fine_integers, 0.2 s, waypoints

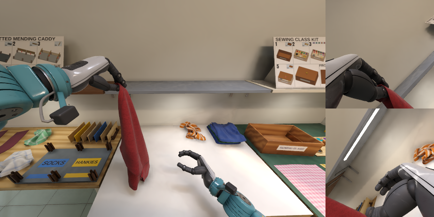R 479 -79 961, 25 97 9, 97 -25 0, 38, tips 15 20 124, 21 73 125, 4 73 125. L 491 128 1276, 70 -32 -64, -59 26 -77, 0, tips 16 -41 125, 22 -53 126, 3 -47 125. Base. Head 0 28. Camera 169 0 1367, 89 0 -46, 0 -100 0
47939,-7930,96051,-13189,-10222,-14345,3772,1524,2045,12410,2089,7287,12501,444,7347,12505,49103,12760,127609,-13604,20885,-9831,0,1561,-4123,12514,2179,-5261,12619,342,-4656,12511,0,0,0,-7,4803

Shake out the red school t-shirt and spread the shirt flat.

47739,-8630,96251,-13192,-10219,-14350,3828,1515,2041,12405,2093,7279,12504,466,7329,12523,49087,12757,127627,-13602,20885,-9829,0,1854,-7435,10879,1877,-2996,11517,470,-3579,11914,-1,-2,0,-7,4806
